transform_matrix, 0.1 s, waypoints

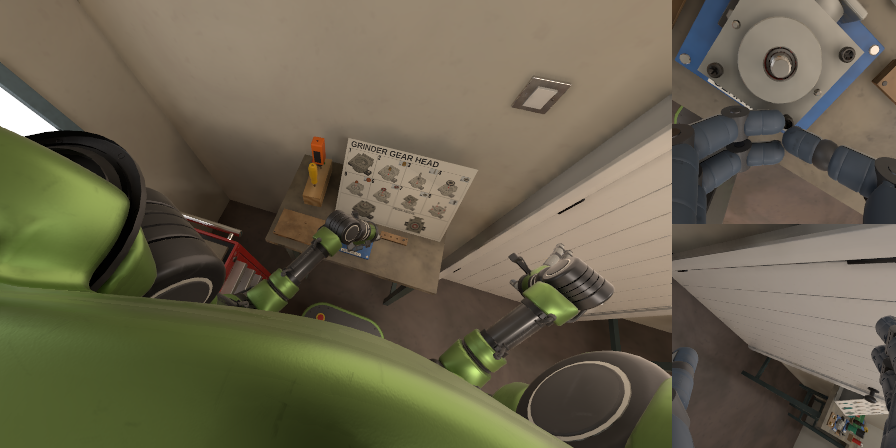R 436 -433 242, 66 -39 -64, 55 -33 77, 126, tips 0 -75 146, 12 74 147, -12 74 147. L 400 38 64, 4 -1 -100, 58 -82 3, 0, tips 0 8 130, 12 -8 131, -12 -6 130. Base. Head 20 66. Camera 88 20 918, 38 14 -91, 34 -94 0
right matrix: 0.511 0.553 0.657 0.436 0.859 -0.327 -0.393 -0.433 -0.002 0.766 -0.643 0.242; gripper: 0.126; thumb: 0.000 -0.075 0.146; index: 0.012 0.074 0.147; middle: -0.012 0.074 0.147
left matrix: 0.815 0.578 0.036 0.400 0.578 -0.816 -0.006 0.038 0.026 0.025 -0.999 0.064; gripper: 0.000; thumb: 0.000 0.008 0.130; index: 0.012 -0.008 0.131; middle: -0.012 -0.006 0.130
base: 0.000 0.000 0.000
head: 0.350 1.151

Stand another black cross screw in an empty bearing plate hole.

right matrix: 0.512 0.554 0.656 0.436 0.859 -0.330 -0.392 -0.433 -0.001 0.764 -0.645 0.242
left matrix: 0.815 0.578 0.036 0.400 0.578 -0.816 -0.006 0.038 0.026 0.025 -0.999 0.062; thumb: 0.000 0.006 0.129; index: 0.012 -0.005 0.130; middle: -0.012 -0.007 0.130
